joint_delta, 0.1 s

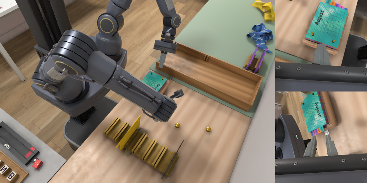R joints -13 45 -6 88 22 73 115, 425 -25 147, -44 52 -73, 76 -23 -61, 22. L joints 16 20 -14 125 38 44 43, 354 212 109, 14 -63 -76, -98 -22 0, 0. Torso joints 495. Base. Camera 626 -473 849, -31 51 -80, 85 52 0

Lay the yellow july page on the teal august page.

R553394498607465402339500 L502499498498497503500501
